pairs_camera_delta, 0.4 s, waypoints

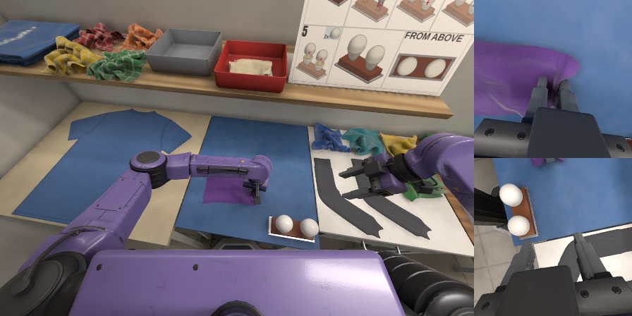R 336 83 482, -41 42 81, 20 -82 53, 60. L 74 147 716, -1 53 85, 97 21 -11, 19. Base. Head 0 57. Camera 696, 0 -54 -84

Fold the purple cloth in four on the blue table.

R: position x=+0 y=-1 z=+0 | L: position x=-7 y=+1 z=+4 rotation rx=-0.1 ry=-0.1 rz=+0.1 grip=-8 | base forward=+0 left=+0 turn_left=+0.0 | head pan=+0.1 tilt=+0.0
